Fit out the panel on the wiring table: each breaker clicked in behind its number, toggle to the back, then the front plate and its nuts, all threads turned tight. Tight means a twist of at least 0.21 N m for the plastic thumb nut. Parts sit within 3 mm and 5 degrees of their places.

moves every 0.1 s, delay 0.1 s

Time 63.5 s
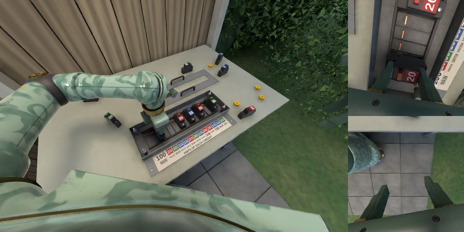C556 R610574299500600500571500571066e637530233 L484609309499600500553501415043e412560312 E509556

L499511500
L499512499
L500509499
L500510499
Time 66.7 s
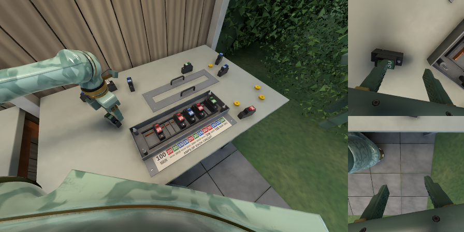C556 R610574299500600500571500571066e637530233 L436602322501600499584499445066e374548283 E509556

L486502503
hold
hold
hold
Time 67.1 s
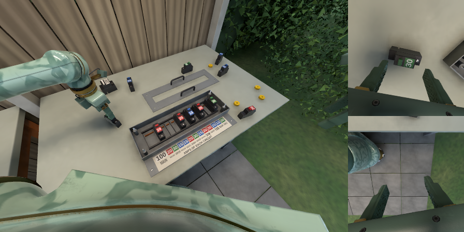C556 R610574299500600500571500571066e637530233 L428604324501600499586499448066e370546278 E509556

hold
hold
L501500499
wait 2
L499511502501499501500
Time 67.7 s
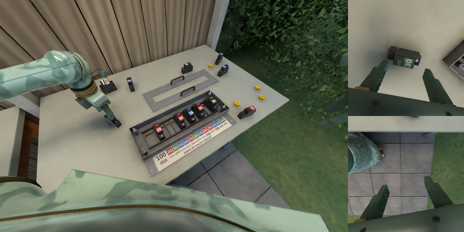C556 R610574299500600500571500571066e637530233 L428604323501600500585499448066e371547278 E509556

L499522505
L499525504
L499520501
L500511499
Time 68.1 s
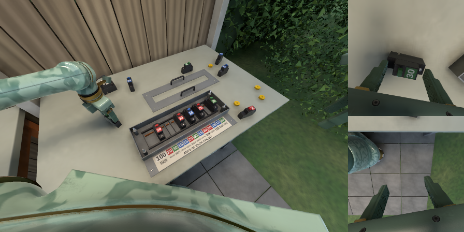C556 R610574299500600500571500571066e637530233 L428612325500600500586500449066e371549279 E509556

hold
hold
L499500500500500500465
hold
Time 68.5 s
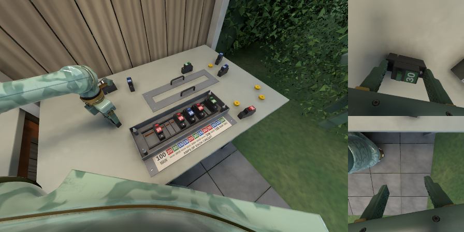C556 R610574299500600500571500571066e637530233 L428614325500600500586500449066e372550279 E509556

hold
hold
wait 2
L500485500
L500468500
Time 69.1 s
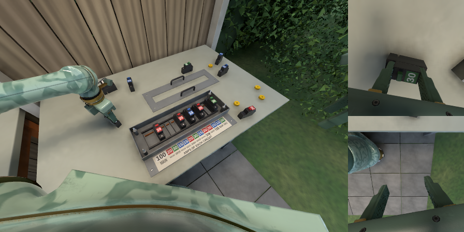C556 R610574299500600500571500571066e637530233 L427614325500600500586500449043e372550279 E509556

L501455500
L503449499500502500500
L516452497500505500500
L531461495499507500500
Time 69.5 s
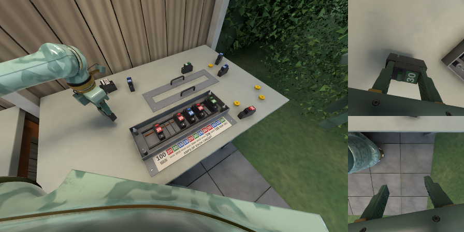C556 R610574299500600500571500571066e637530233 L428597325500600501585500448043e371545279 E509556

L545477492499510500500
L554492490500512500500
L557499489500513500500
L557500489500514500500
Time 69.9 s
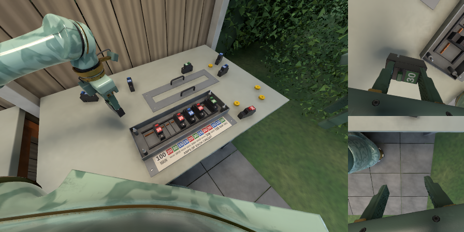C556 R610575299500600500571500571066e637530233 L446586322499600500577501436043e380544293 E509556

L557500489500513500500
L558499488500512499500
L558499488500511499500
L554501489500510499500
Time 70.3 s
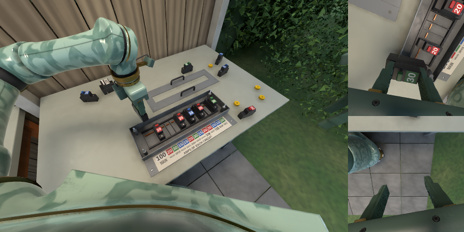C556 R610574299501600500571500571066e637530233 L471586317498600500563501422043e400544310 E509556

L540510492499507499500
L524518495500504499500
L511519498
L503514499
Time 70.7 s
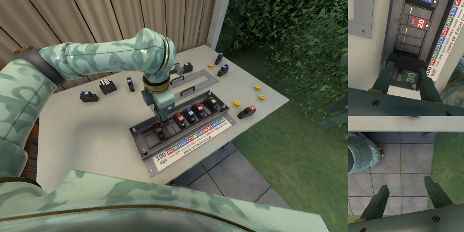C556 R610575299500600500571500571066e637530233 L489590313498600500554501416043e417547317 E509556

L500507499
hold
hold
hold
hold
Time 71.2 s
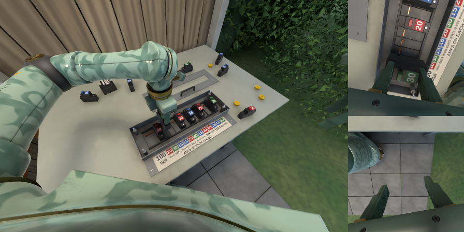C556 R610574299500600500571500571066e637530233 L490594313499600500554501416043e418550317 E509556

L499499500
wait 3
L499510499
L498521499
L498525499
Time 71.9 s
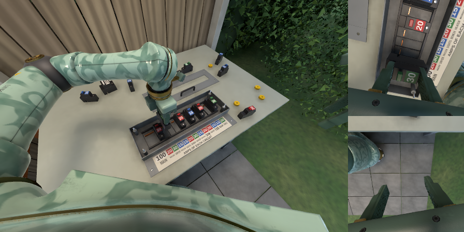C556 R610575299500600500571500571066e637530233 L489596313499600500554501416043e418552317 E509556

L499525499500500499500
L500522499
L500518499
L500513500
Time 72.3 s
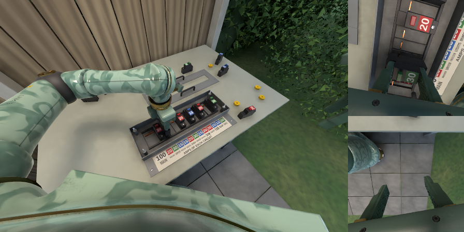C556 R610574299500600500571500571066e637530233 L489607313500600500554500416043e417561314 E509556

L500511500
L500511499
L500512499
L500510500
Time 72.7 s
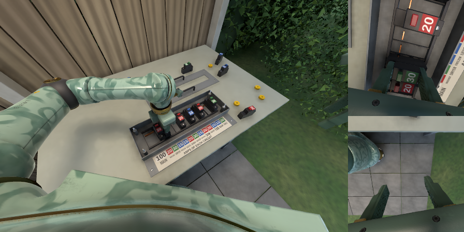C556 R610574299500600500571500571066e637530233 L489613313500600500554500416043e417565312 E509556

L499511500
hold
L499510500
L499505500
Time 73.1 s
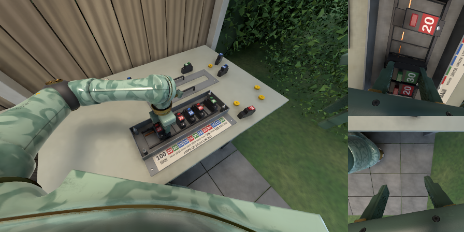C556 R610575299500600500571500571066e637530233 L489613314500600500554501416043e417566313 E509556

L499499500
L499498500
hold
hold
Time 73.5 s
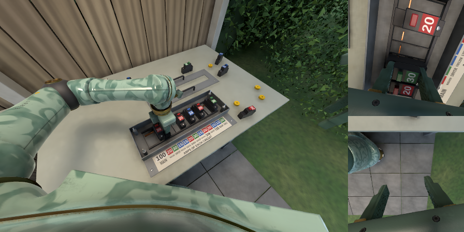C556 R610574299500600500571500571066e637530233 L489613313500600500554500416043e417565312 E509556

hold
L500499500
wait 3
L499500500500500500523
hold
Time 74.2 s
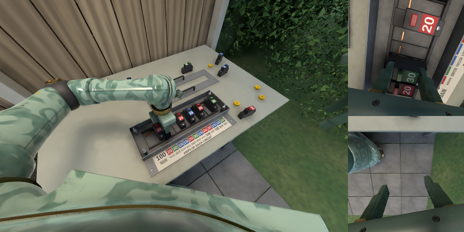C556 R610574299500600500571500571066e637530233 L489613313500600500554500416043e417565312 E509556

hold
hold
L500498499
L500486499
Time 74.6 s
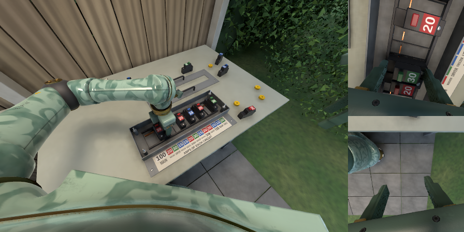C556 R610574299500600500571500571066e637530233 L489613313500600500554500416066e417565312 E509556

L499470501500498500500
L491460508500493500500
L479459516500487500500
L466472525500481500500
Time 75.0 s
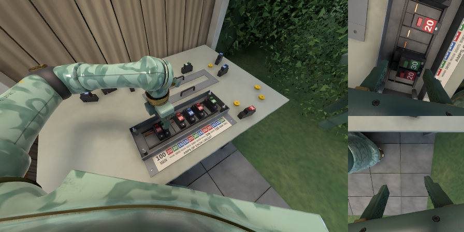C556 R610575299500600500571500571066e637530233 L486600316500600501560501420066e415556315 E509556

L457491533499477500500
L452502537499474501500
L451506538500472501500
L451506538501471501500
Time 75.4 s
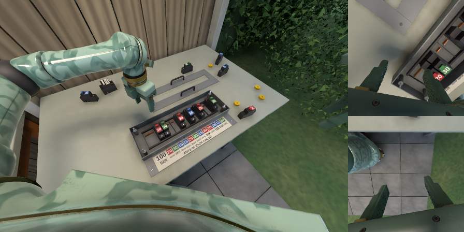C556 R610574299500600500571500571066e637530233 L467596330500600499584500446066e400549309 E509556

L451506537501469501500
L451506537501469501500
L451506537501469500500
L451506538501469500500
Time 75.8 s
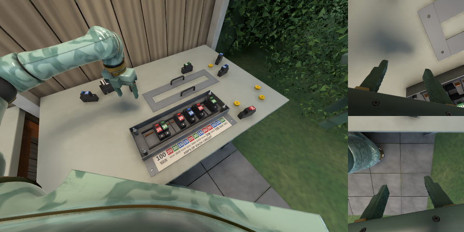C556 R610574299500600500571500571066e637530233 L446599347500600499600500491066e390548302 E509556

L452505538501470501500
L451505538500471501500
L452506537501473501500
L453506537501476501500
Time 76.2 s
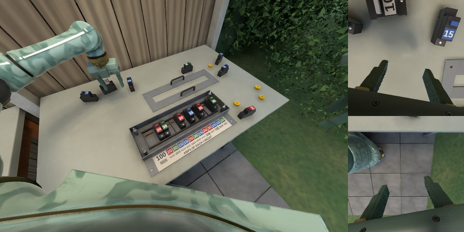C556 R610574299500600500571500571066e637530233 L424601363501600499594500535066e387548300 E509556

L455506536501480501500
L463504530501485501500
L473503523501490501500
L485501513
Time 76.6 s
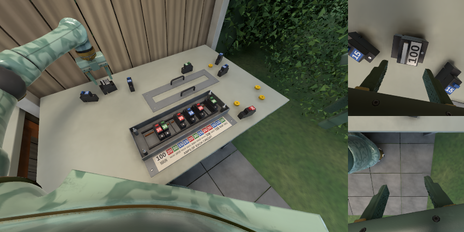C556 R610574299500600500571500571066e637530233 L406603377501600499580500560066e393549305 E509556

L495500505501499501500
hold
hold
hold
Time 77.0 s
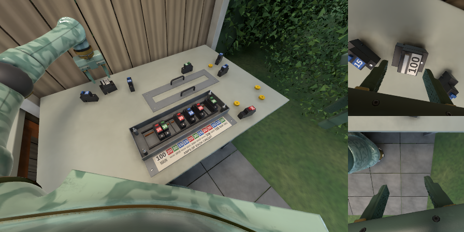C556 R610574299500600500571500571066e637530233 L403604380500600500578500562066e397548307 E509556

hold
L501500499
hold
hold
L502510502
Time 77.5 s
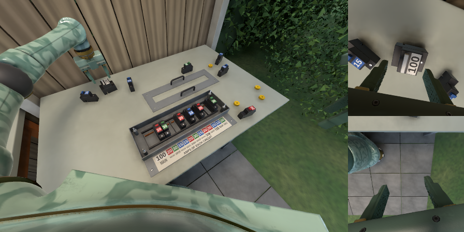C556 R610574299500600500571500571066e637530233 L403604379500600500578500562066e396549307 E509556

L503521505
L503524504500500499500
L501520501
L499511499
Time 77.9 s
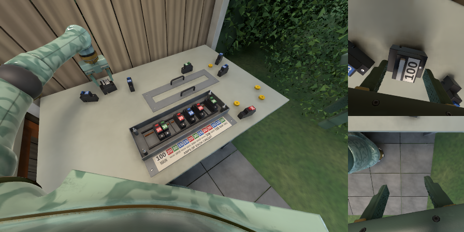C556 R610575299500600500571500571066e637530233 L404611381501600500579500562066e400552308 E509556

hold
hold
L501499500500500500465
L500499500
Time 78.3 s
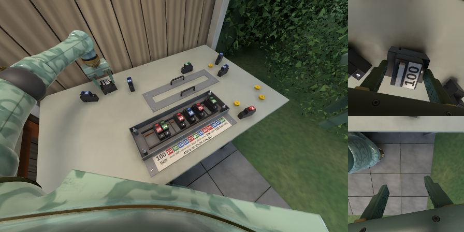C556 R610574299500600500571500571066e637530233 L404614381501600500579500562066e400553308 E509556

hold
hold
hold
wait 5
L500483500
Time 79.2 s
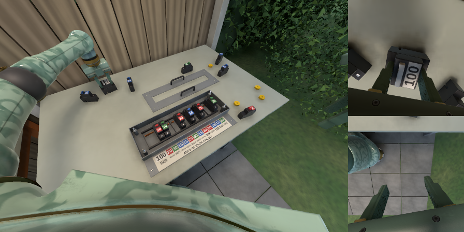C556 R610574299500600500571500571066e637530233 L404614381501600500579500562043e400553308 E509556

L500467500
L500453499500501500500
L502446497500504500500
L512450487500510500500
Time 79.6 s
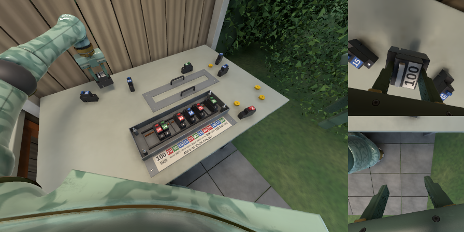C556 R610574299500600500571500571066e637530233 L404599381501600500579500561043e398548308 E509556

L523462474500516500500
L532479463499521500500e475492482
L538493457499524499500
L541499455499527499500
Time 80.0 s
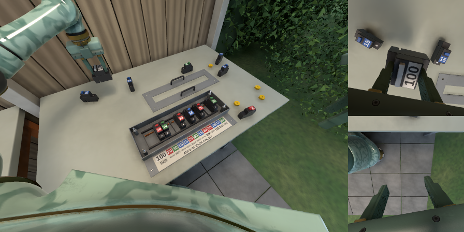C556 R610574299500600500571500570066e637530233 L415585369499600500592500538043e390542303 E509556

L541499455498529499500
L541499455498530499500
L541499454499532500500
L540499454499532500500
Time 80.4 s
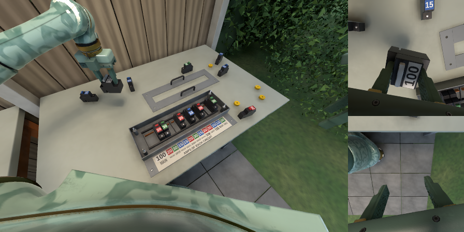C556 R610574299500600500571500570066e637530233 L433585350500600500600500495043e384543297 E509556

L541499454499532499500
L541499455499532499500
L541499455499531500500
L542499455499529500500
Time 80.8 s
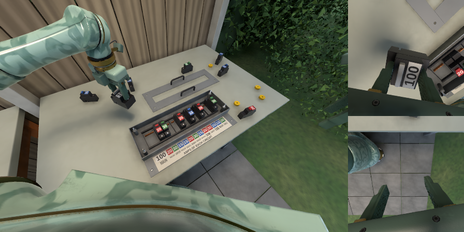C556 R610574299500600500571500571066e637530233 L450585330499600500586501450043e385544299 E509556

L541499455499527500500
L540499455499523499500
L538501458499519499500
L529510467499514500500
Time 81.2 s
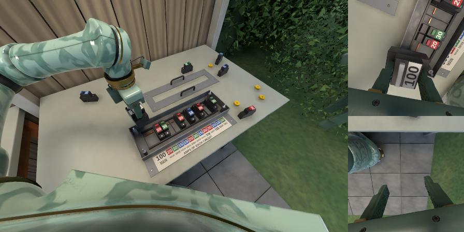C556 R610574299500600500571500571066e637530233 L468585311499600500562501422043e395544307 E509556

L518518479499509500500
L509518490
L503513496
L500506498
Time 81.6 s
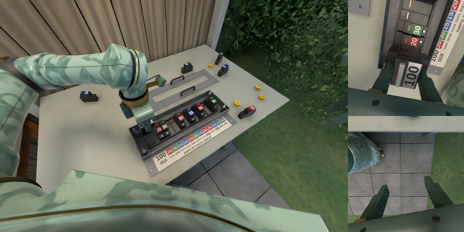C556 R610574299500600500571500571066e637530233 L475592304498600500553501415043e404549311 E509556

hold
hold
hold
L499511500
L499523500501500500500
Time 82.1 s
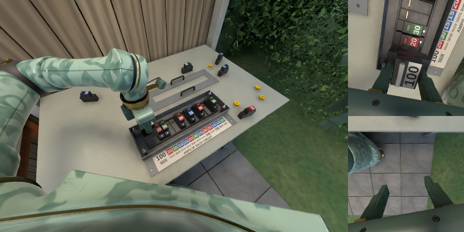C556 R610574299500600500571500571066e637530233 L475593304499600500553501415043e404550311 E509556

L499527500
L499525500
L500521500
L500517499
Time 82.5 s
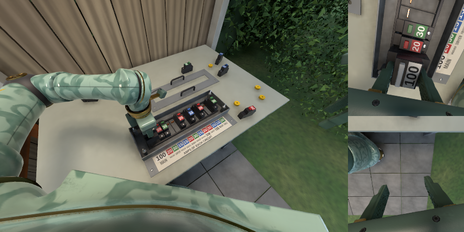C556 R610574299500600500571500571066e637530233 L474605304498600500553501415043e403559308 E509556

L500513499
L500511500
L500511500
L500511499
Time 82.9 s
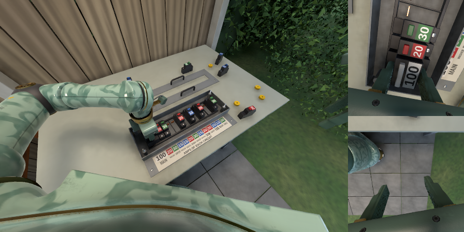C556 R610574299500600500571500571066e637530233 L475612304498600501553501415043e403565306 E509556

L500509499e499512494
L500511500500500500500e499512494
hold
L500510500
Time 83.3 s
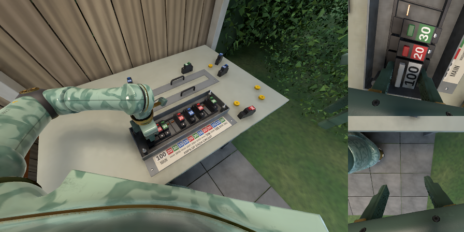C556 R610574299500600500571500571066e637530233 L475613305499600500553501415043e403567306 E509556

L500505500
L500500500
L500498500
hold
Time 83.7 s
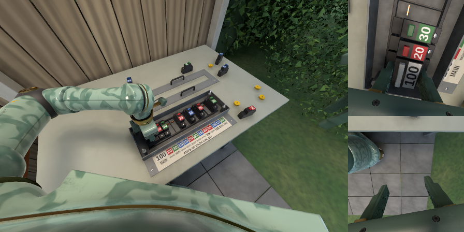C556 R610574299500600500571500571066e637530233 L475613304499600500553501415043e403567305 E509556

hold
hold
L500499500500500500522
hold
hold
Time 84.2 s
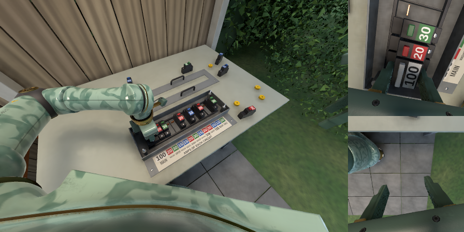C556 R610574299500600500571500571066e637530233 L475613304499600500553501415048e403567305 E509556

hold
L500497499
L500484499
L498470501500499500500
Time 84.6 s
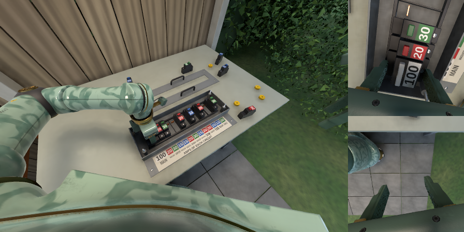C556 R610574299500600500571500571066e637530233 L475612304499600500553501415065e403566306 E509556

L489460507500495500500
L477460514500490500500
L463475522500487500500
L453493528499484500500
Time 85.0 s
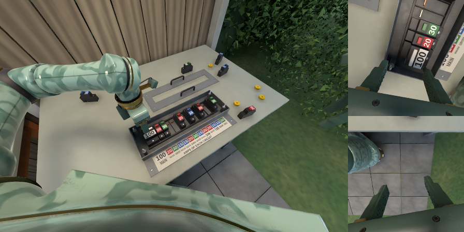C556 R610574299500600500571500571066e637530233 L467596309499600501562501421065e398553307 E509556

L449503531499482500500
L448506531500481500500
L448506531501481501500
L448506532501480501500
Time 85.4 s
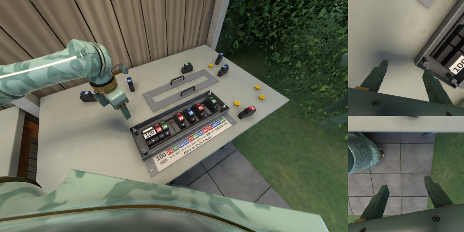C556 R610574299500600500571500571066e637530233 L445597322500600499581500441065e381550293 E509556

L448506532500479501500
L448506532500479500500
L448506532501479500500
L449506531501480501500
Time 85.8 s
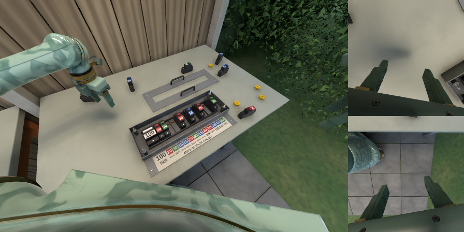C556 R610574299500600500571500571066e637530233 L422599336501600499595499469065e374548283 E509556

L448506532501481501500
L449506532501483501500
L450506531501485501500
L454506529501487501500
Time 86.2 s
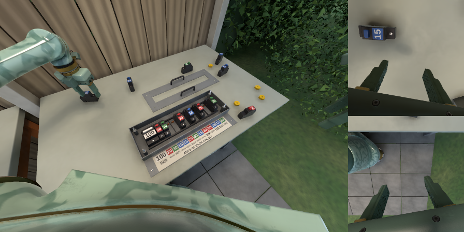C556 R610574299500600500571500571066e637530233 L400602350501600500600499496065e373548281 E509556

L463505524500490501500
L473503518500494501500
L486502509
L496501503
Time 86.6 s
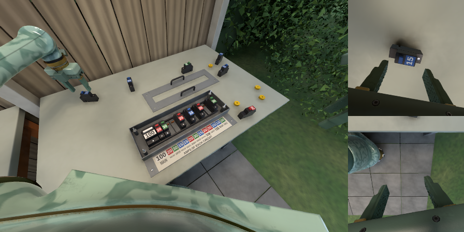C556 R610574299500600500571500571066e637530233 L385603359501600499600500509065e376550286 E509556

L500500500501500500500
hold
hold
hold
hold
